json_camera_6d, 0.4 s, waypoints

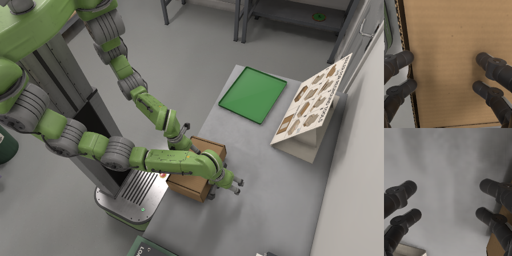R 146 228 1086, 38 44 81, -85 -19 50, 67, tips 18 -41 146, 18 42 146, -18 41 147, -18 -41 147. L -17 128 1127, 29 62 73, 84 19 -50, 67, tips 19 37 147, 18 -45 147, -18 -45 147, -18 38 147. Base. Camera 1900, -9 -55 -83
{"right": {"position": [0.146, 0.228, 1.086], "rotation": [-0.371, 0.877, -0.305, -0.848, -0.186, 0.496], "gripper": 0.067, "thumb": [0.018, -0.041, 0.146], "index": [0.018, 0.042, 0.146], "middle": [-0.018, 0.041, 0.147], "ring": [-0.018, -0.041, 0.147]}, "left": {"position": [-0.017, 0.128, 1.127], "rotation": [0.452, -0.761, 0.466, 0.842, 0.192, -0.503], "gripper": 0.067, "thumb": [0.019, 0.037, 0.147], "index": [0.018, -0.045, 0.147], "middle": [-0.018, -0.045, 0.147], "ring": [-0.018, 0.038, 0.147]}, "base": [0.000, 0.000, 0.000]}

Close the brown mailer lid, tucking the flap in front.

{"right": {"position": [0.146, 0.228, 1.086], "rotation": [-0.372, 0.878, -0.302, -0.844, -0.184, 0.504], "gripper": 0.067, "thumb": [0.018, -0.041, 0.146], "index": [0.018, 0.042, 0.146], "middle": [-0.018, 0.041, 0.146], "ring": [-0.018, -0.041, 0.146]}, "left": {"position": [-0.029, 0.128, 1.143], "rotation": [0.449, -0.763, 0.465, 0.838, 0.178, -0.516], "gripper": 0.073, "thumb": [0.019, 0.037, 0.146], "index": [0.018, -0.050, 0.148], "middle": [-0.018, -0.050, 0.148], "ring": [-0.018, 0.038, 0.147]}, "base": [0.000, 0.000, 0.000]}
